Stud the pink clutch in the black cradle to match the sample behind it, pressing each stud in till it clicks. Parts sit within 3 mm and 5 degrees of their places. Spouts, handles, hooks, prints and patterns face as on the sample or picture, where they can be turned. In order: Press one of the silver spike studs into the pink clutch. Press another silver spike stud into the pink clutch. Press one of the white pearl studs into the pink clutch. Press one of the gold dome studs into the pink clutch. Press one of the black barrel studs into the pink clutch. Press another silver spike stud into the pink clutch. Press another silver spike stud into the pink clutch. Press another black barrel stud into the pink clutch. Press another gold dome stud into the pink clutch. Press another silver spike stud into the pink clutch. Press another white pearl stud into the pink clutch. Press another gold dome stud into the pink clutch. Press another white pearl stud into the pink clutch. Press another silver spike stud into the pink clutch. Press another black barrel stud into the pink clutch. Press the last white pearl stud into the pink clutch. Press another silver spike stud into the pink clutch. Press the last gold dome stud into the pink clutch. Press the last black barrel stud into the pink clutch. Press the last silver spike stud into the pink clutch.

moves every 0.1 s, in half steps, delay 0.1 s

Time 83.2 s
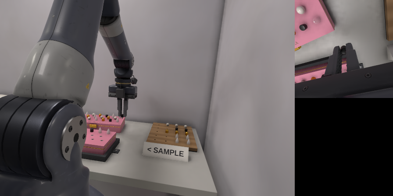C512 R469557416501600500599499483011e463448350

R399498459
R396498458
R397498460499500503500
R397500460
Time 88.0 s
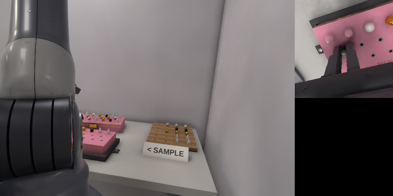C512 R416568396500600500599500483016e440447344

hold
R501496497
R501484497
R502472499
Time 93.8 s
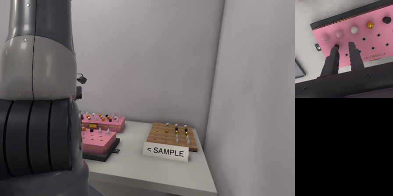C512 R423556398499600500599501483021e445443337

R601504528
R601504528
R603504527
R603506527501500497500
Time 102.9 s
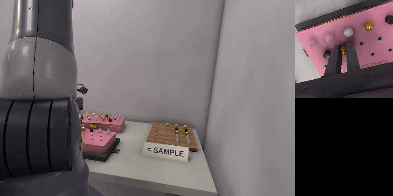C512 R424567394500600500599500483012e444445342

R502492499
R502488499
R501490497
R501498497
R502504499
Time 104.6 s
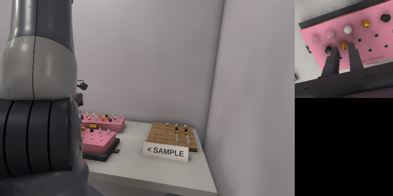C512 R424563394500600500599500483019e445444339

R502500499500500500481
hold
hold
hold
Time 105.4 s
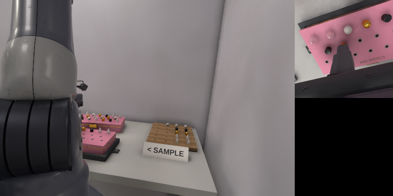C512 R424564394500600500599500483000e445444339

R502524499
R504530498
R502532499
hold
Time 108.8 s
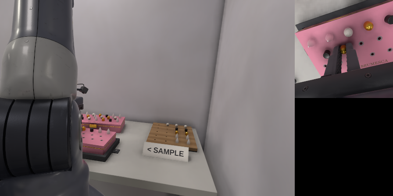C512 R424567394500600500599500483012e444445341

R501498497
hold
R502496499
R502476499
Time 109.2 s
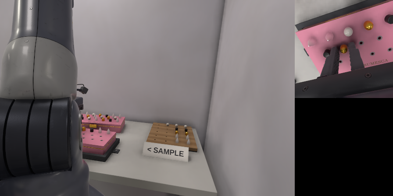C512 R424567394500600500599500483021e444445342

R506456499
R534450500
R564456502
R590476504
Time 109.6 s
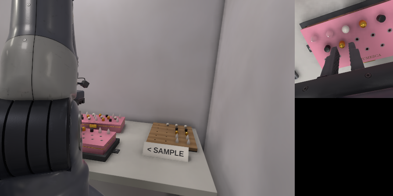C512 R426559394500600500599500483021e447443336

R606496507
R611506509
R611506509501500497500
R610506507
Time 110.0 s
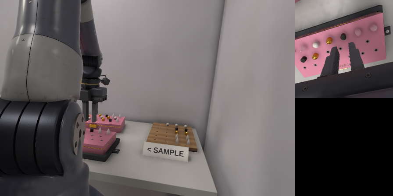C512 R448557396499600500599501483021e454442334

R612506506
R615506507
R613508508
R610508507
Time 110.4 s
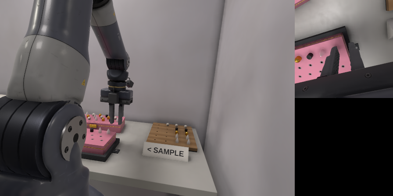C512 R472558398499600500599501483021e462443336

R612506506
R610506507
R613506508
R612508506
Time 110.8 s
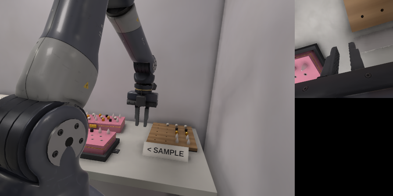C512 R496559400499600500599501483021e471445341

R608508506
R606516507
R599526506
R570534504
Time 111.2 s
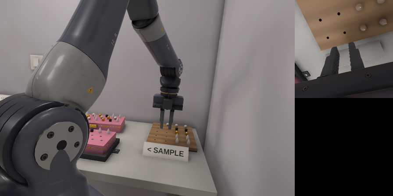C512 R520562402499600500599501483021e483451347

R539534502
R516522500
hold
hold
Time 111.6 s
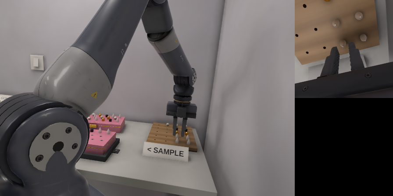C512 R530568403499600500599501483021e491456351

hold
hold
hold
R496498497
hold
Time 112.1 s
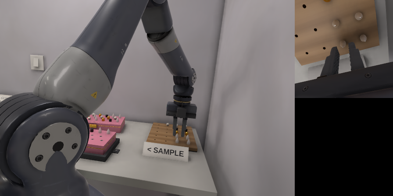C512 R530568403500600500599500483021e491456351

hold
hold
R500516500
R500530500
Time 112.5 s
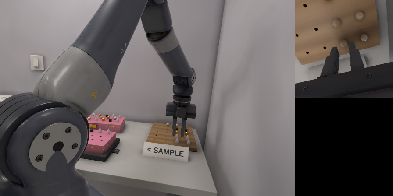C512 R530569403500600500599500483021e491456351

R499532498
R499524498
R499514498
hold
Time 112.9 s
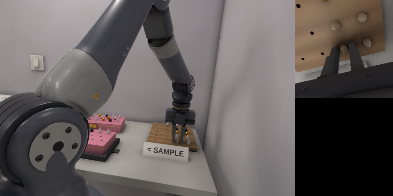C512 R530575403500600500599500483021e493459353

hold
R499498498500500500479
hold
hold
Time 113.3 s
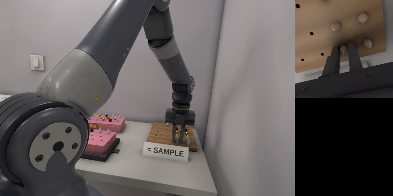C512 R530575403500600500599500483013e493459354

hold
R501496497
R501480497
R499458498
R490430498
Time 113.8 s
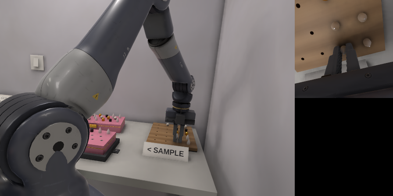C512 R530574403500600500599500483011e492458353

R476416497
R444434493
R414462492
R399484488
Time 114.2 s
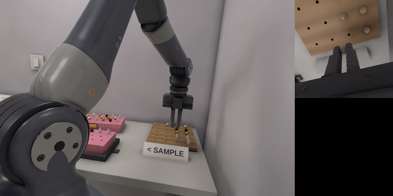C512 R524559402500600500599500483011e484451346

R396494488
R394500488
R394500488
R397498489
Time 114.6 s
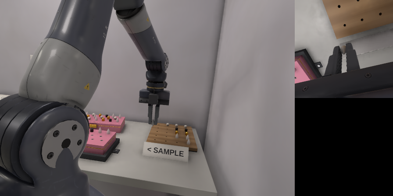C512 R501557400500600500599500483011e473445340

R395498490
R395500490
R394500488
R396498488
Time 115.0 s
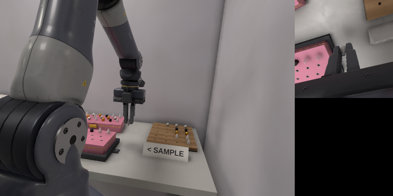C512 R478557398501600500599499483011e463442336

R397498489
R395500490
R395500490
R395500490
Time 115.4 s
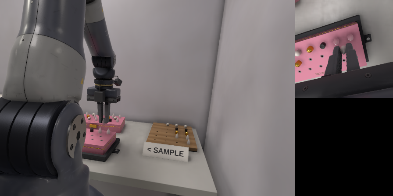C512 R455557395501600500599499483011e456441333

R401502489
R426510492
R455516497
R479516500
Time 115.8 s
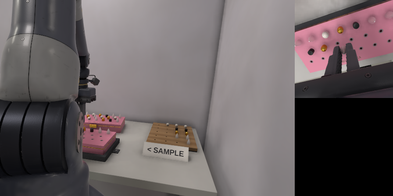C512 R435558393501600500599499483011e450442333

R495512498
R500506500
hold
hold
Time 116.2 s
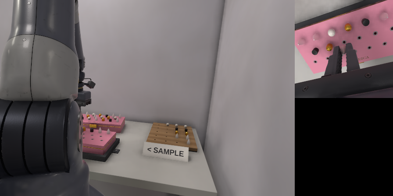C512 R432561393500600500599500483011e449442335

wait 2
R504500498
hold
R504498498
R504498498
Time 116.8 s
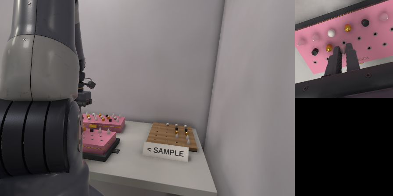C512 R432561393500600500599500483011e449442335

hold
hold
R500512500
R500522500
R502524499
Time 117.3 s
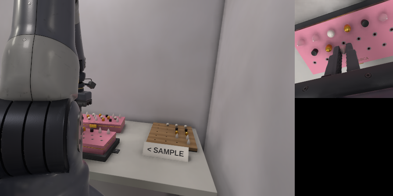C512 R432562393500600500599500483011e449443336

R502522499
R502520499
R501520497
R501518497
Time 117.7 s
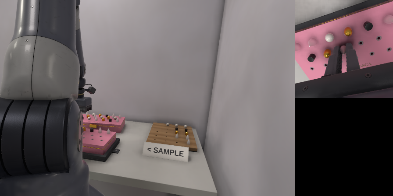C512 R432567393500600500599500483011e447444340

R502522499
hold
hold
R501508497
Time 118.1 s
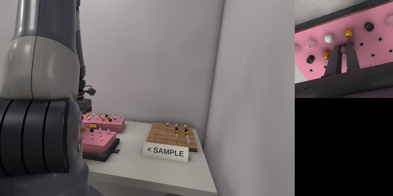C512 R432568393500600500599500483011e447445341

R501498497
R501494497
hold
hold
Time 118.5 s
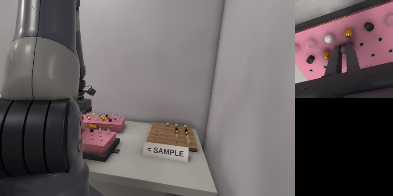C512 R432568393500600500599500483011e447445340

R503494501
hold
hold
R501496497500500500510
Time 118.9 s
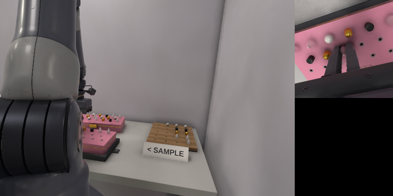C512 R432568393500600500599500483011e447444340

hold
hold
hold
R502496499
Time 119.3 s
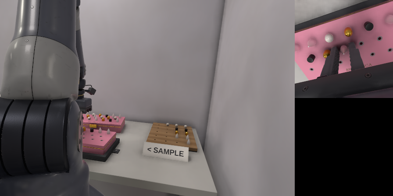C512 R432567393500600500599500483021e447444340

R502480499
R504464500
R524454510
R547452525
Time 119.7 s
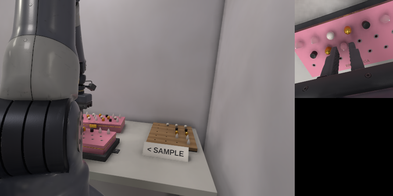C512 R433562393500600500599500483021e448443337

R570472538
R584494546
R590504550
R591504551
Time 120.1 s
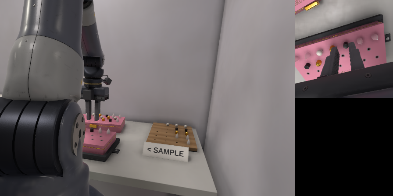C512 R448557403500600500599500483021e453443338

R591504551
R590506550
R590506550
R588504550
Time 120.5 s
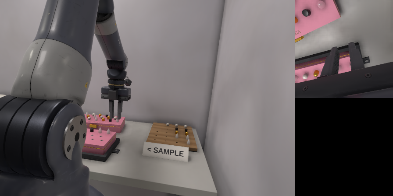C512 R468558414499600500599501483021e460447347

R587504549
R590504550
R590504550
R590504550
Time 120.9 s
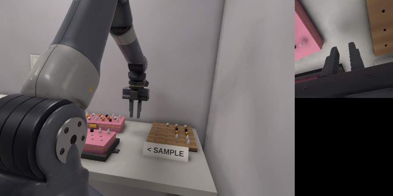C512 R487559426499600500599501483021e469453357

R587502549
R587502549
R588504550
R587506549
